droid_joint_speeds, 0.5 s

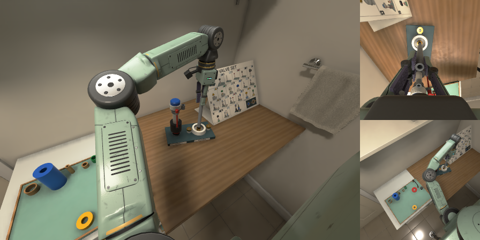R joints 5 115 85 73 67 101 -153, 630 -407 1011, 0 0 -100, -95 32 0, 16. Torso joints 603. Base. Camera 228 -44 1342, 65 -40 -64, -52 -85 0

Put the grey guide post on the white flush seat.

[-0.01, -0.03, 0.02, 0.05, 0.02, -0.06, -0.02, 0.90, 0.000, 0.000, 0.000, 0.000]
